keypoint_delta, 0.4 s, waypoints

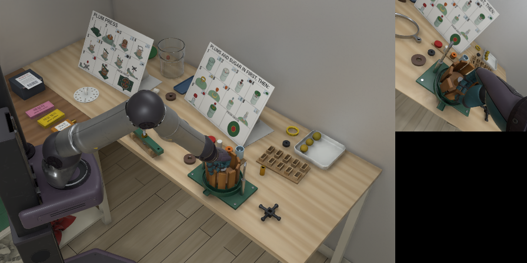R 73 1269 1147, -5 100 -3, 62 5 78, 7, tips 14 34 126, 21 57 125, 4 55 124, -10 40 66, -22 39 59. Base. Camera 1391, 1 68 73, 100 -1 0

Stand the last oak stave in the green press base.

R499445500491499488509500510t500493499i501508500m501510501r500500500l500500500 B500500500
